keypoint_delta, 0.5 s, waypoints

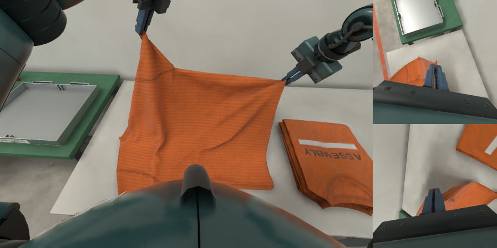R 333 294 437, -15 91 39, 49 41 -77, 4. L -132 165 503, -49 86 14, 52 16 84, 5. Base. Head 3 50. Camera 1381, 0 77 64, 100 0 0

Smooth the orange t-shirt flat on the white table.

R498490494502504494497500500 L503500510492501481495497469 E500499
